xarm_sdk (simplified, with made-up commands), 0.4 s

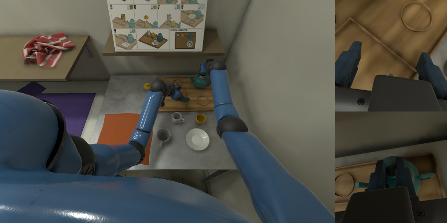R 834 29 154, 71 27 -65, 35 -94 0, 16. L 630 111 97, 55 -45 -71, -63 -78 0, 86. Base. Head 19 57. Camera 96 22 738, 51 18 -84, 32 -95 0
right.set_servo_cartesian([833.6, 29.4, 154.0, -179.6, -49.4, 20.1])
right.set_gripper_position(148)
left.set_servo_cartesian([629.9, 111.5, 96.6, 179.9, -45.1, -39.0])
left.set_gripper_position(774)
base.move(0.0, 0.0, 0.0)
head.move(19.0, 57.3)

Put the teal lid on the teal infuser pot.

right.set_servo_cartesian([833.0, 29.2, 151.8, -179.6, -49.3, 20.0])
right.set_gripper_position(50)
left.set_servo_cartesian([630.0, 111.5, 96.6, 179.9, -45.2, -38.9])
base.move(0.0, -0.1, 0.0)
head.move(18.8, 57.3)
